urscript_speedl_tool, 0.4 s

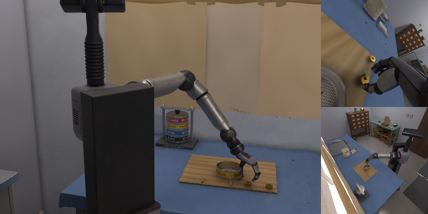R 377 746 1560, 0 100 0, 87 0 -49, 41, tips 12 13 105, 18 66 106, 3 66 105, -11 66 102. Base. Camera 800, 0 27 96, 100 0 0

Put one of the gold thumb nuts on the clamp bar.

speedl(in_tool([0.002, -0.002, 0.041, -0.03, 0.01, 0.02]), a=5)
rq_move(126)
set_thumb([0.000, 0.000, 0.000])
set_index([0.000, 0.000, 0.000])
set_middle([0.000, 0.000, 0.000])
set_ring([0.000, 0.000, 0.000])
set_base([0.000, 0.000, 0.000])
